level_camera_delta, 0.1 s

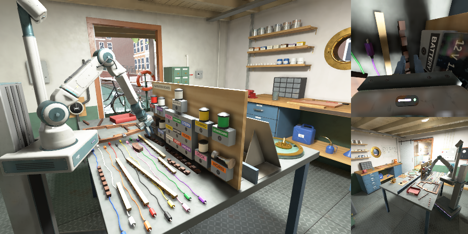R -189 437 1221, 31 92 24, 73 -40 56, 22. Base. Camera 1348, -1 25 97, 100 2 0

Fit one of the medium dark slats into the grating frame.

R499520502500500500500 B500500500
